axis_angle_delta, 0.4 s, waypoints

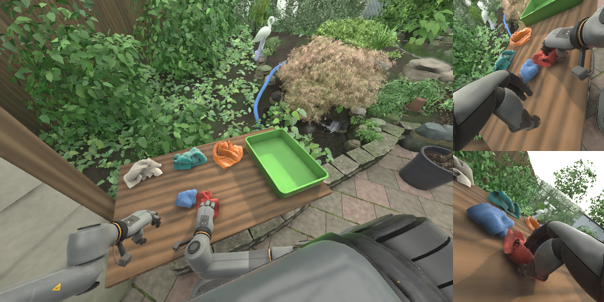R 411 -25 29, 42 -18 -89, 82 -36 45, 35, tips 17 22 124, 26 73 125, 6 74 125, -15 72 121. L 374 191 125, -6 6 -100, -76 64 9, 44, tips 17 -16 123, 26 -77 125, 6 -77 125, -15 -77 121. Base. Camera 125 -26 745, 64 -23 -73, -33 -94 0

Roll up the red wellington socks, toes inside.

right position: 0.5 -0.2 0.0; rotation: 0.21 -0.93 -0.30 0.1; gripper: 2.4; thumb: 0.1 1.0 -0.2; index: -0.1 -0.8 -0.1; middle: 0.0 -0.5 -0.1; ring: 0.0 -0.7 0.0
left position: 0.0 0.0 0.0; rotation: -0.30 -0.91 0.30 0.5; gripper: 4.5; thumb: 0.0 -0.1 0.0; index: 0.0 0.1 0.0; middle: 0.0 0.0 0.0; ring: 0.0 0.0 0.0
base: 0.0 0.0 0.0
